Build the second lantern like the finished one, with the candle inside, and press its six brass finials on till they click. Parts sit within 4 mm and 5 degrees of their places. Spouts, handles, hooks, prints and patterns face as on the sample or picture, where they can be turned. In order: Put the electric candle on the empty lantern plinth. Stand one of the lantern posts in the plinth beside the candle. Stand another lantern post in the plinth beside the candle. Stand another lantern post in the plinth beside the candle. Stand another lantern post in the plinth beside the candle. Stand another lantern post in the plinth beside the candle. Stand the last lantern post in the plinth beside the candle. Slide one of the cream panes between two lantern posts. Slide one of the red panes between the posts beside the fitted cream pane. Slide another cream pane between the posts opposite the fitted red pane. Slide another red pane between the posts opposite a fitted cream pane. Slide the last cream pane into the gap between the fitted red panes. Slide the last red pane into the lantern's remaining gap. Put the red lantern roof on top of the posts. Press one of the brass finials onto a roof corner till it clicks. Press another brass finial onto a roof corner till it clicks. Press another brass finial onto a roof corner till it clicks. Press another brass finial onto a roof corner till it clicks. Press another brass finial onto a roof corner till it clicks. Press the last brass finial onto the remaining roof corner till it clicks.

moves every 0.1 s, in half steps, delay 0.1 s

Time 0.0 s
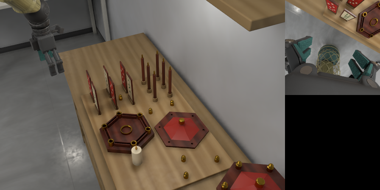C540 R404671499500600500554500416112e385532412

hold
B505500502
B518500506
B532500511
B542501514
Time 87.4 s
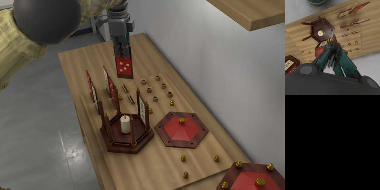C540 R475655492501600500517500599005e457561378

R500568496
R502588501
R499596502
R497600501e524540522
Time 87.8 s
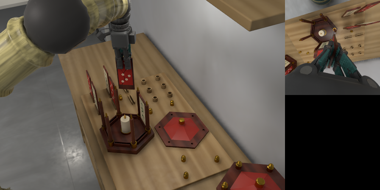C540 R475671491500600499514501599005e461568382

R498598499
R500584500
R499568502
R497546501
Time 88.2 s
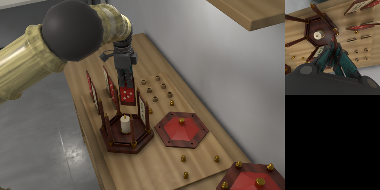C540 R475691491500600499514501599005e465575387

R498526499
R500512500
R500504500
hold
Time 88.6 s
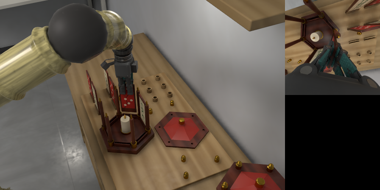C540 R475697491500600499514501599005e466577388

hold
hold
R500502500
R500506500502498501500
R500510500e508512495
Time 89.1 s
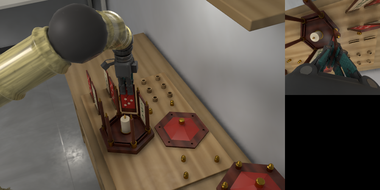C540 R475697491500600499514501599005e466577388

R498512499e505512499
R498516499e502508504
R499518502e503508507
R499518502e505510508
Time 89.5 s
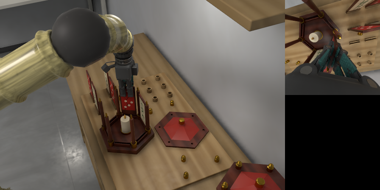C540 R475700491500600500513500599005e467579389

R500520500e505510508
R500520500e503508507
R500516500e502508508
R498510499e502506504
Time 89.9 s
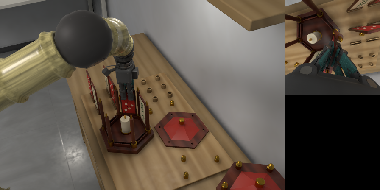C540 R475704491500600500513500599005e468581390

R498504499e502504501
Re501502503
R500504500
hold
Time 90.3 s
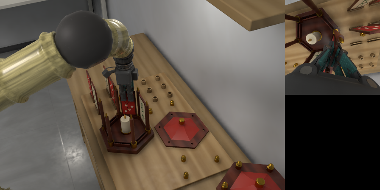C540 R475705491500600500513500599005e468581390

hold
R499504502500500500510
hold
hold
R500500500
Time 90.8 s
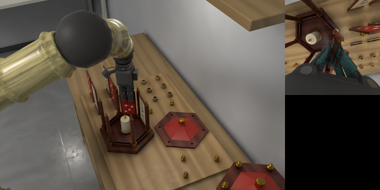C540 R475706491500600500513500599016e468581390

R500492500
R500480500
R499462502
R497438501e489476479
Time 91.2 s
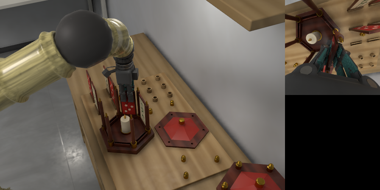C540 R475703491500600500513500599016e467579389

R497416501500502500500e485466475
R495404501500504500500e481458474
R486408508500510500526e477456484
R473426514498520499500e475458499
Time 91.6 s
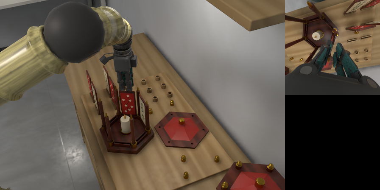C540 R474684491500600501516499599016e463571384

R465448519497530501500e475462515
R459472522499534502500
R456492522500534500500
R456504522500536500500
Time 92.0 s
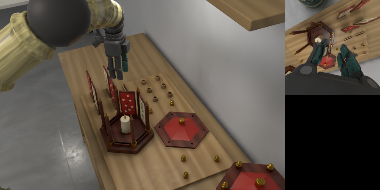C540 R466675495500600500537500593042e457563388

R456512522500536500500
R456518522500536500500
R456522522500536500500e481486542
R456522522500536500500e481488542
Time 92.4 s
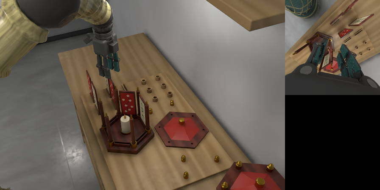C540 R457678500501600500561500579042e452559398

R456524522500536500500
R456526522500536500500
R453528523500536500500
R456528522500536500500
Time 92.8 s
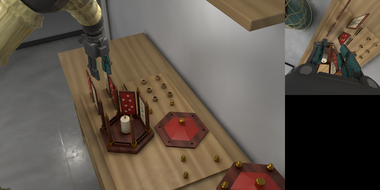C540 R447684505500600499580500559042e447555409

R460532520500532500500
R466536517500528500500
R477534512502520501500
R490528505e499510518
